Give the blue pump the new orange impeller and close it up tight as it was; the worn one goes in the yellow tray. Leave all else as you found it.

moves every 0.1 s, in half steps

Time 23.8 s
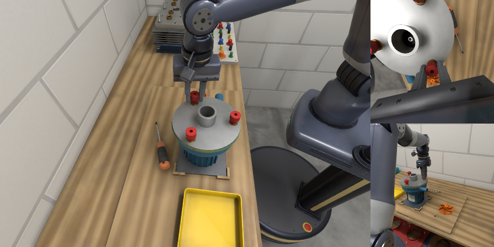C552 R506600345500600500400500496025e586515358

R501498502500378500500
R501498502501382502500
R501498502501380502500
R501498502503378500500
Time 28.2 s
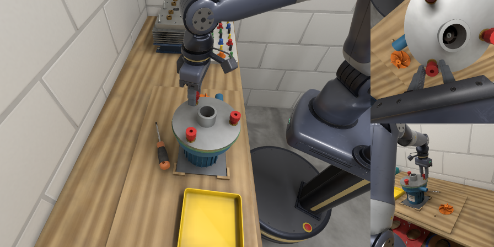C552 R506599345500600500457500410035e586515358

R503498503499620498500
R503498500499620498500
R503500500498622501500
R503498500500622503500
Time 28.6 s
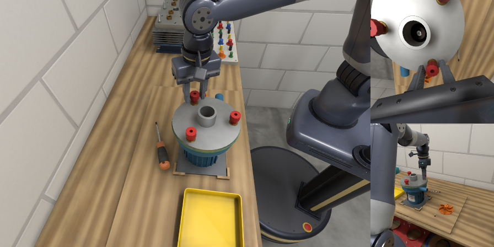C552 R506599345500600500402500478035e586515358

R501498502500618500500
R501498502500620500500
R501500502498604501465
R503498500498522501500
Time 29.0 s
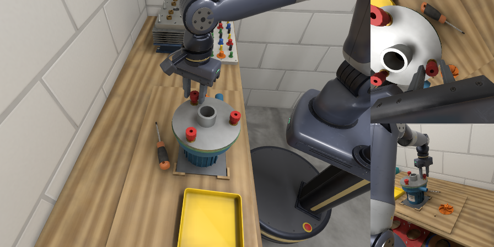C552 R506599345500600500414500552035e586515358

R503498500500430500500
R501498502502388499500
R501498502502380499500
R501498502501378502500
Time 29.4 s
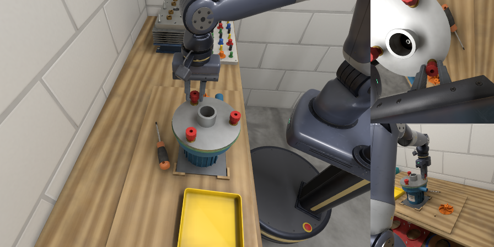C552 R506599345500600500400500496025e586515358

R503498500500378500500
R503498500501380502500
R503498500501378502500
R501498502503378500500
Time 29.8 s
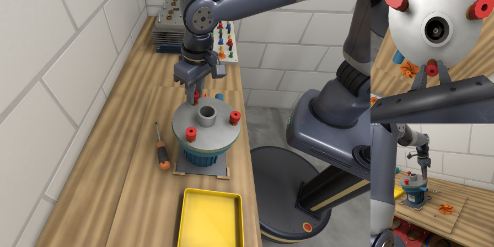C552 R506599345500600500441500420025e586515358

R501498502501378502500
R501498502501380502500
R501498502501380502500
R501498502501378502500
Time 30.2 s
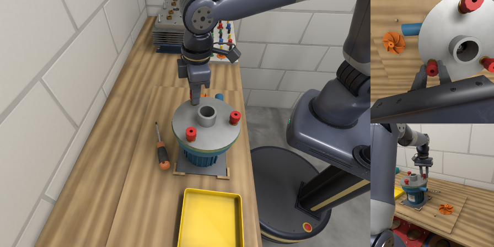C552 R506599345500600499526499403025e586515358

R501498502501378502500
R501498502501380502500
R501498502501378502500
R501498502501378502500
